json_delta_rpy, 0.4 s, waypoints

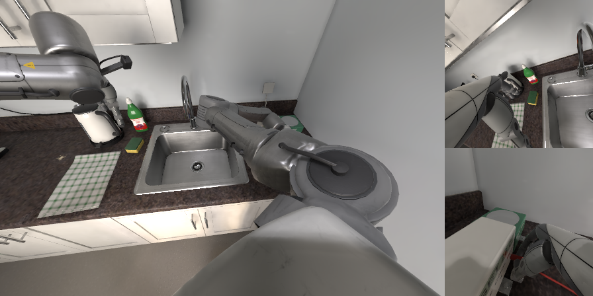R 420 -739 29, 37 -24 -90, -54 -84 0, 0, tips 18 41 122, 20 63 124, 7 47 71, -11 44 63. L 655 -56 354, 0 0 -100, -100 0 0, 104, tips 9 10 133, 25 -112 135, 6 -113 135, -11 -113 131. Base. Camera 119 -54 627, 53 -44 -73, -64 -77 0

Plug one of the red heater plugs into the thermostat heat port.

{"right": {"position": {"x": 8.5, "y": -5.7, "z": 0.6}, "rotation": {"roll": 0.0, "pitch": 0.0, "yaw": 0.1}, "thumb": {"thumb_x": 2.0, "thumb_y": 20.8, "thumb_z": -9.6}, "index": {"index_x": 2.8, "index_y": -19.7, "index_z": -11.4}, "middle": {"middle_x": 0.0, "middle_y": 0.5, "middle_z": -3.0}, "ring": {"ring_x": 0.0, "ring_y": 1.8, "ring_z": -2.9}}, "left": {"position": {"x": -0.4, "y": 0.4, "z": 0.2}, "rotation": {"roll": 0.0, "pitch": 0.1, "yaw": 0.0}}}
